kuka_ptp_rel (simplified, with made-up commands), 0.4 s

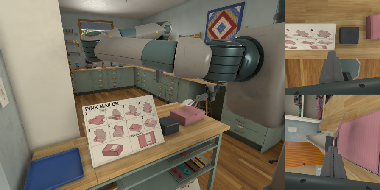R joints 33 46 -40 90 -59 64 11, 586 -166 156, 3 94 -34, -1 -34 -94, 0. L joints 97 50 -75 132 -78 102 98, 458 228 376, 10 0 -99, 25 -97 2, 0. Torso joints 813. Base. Camera -245 599 544, 89 -34 -30, -37 -93 -1

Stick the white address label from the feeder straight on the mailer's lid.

R: PTP_REL {A1 -0.38, A2 -0.16, A3 -0.03, A4 -0.28, A5 -0.05, A6 -0.06, A7 -0.54}
L: GRIP(0.2)
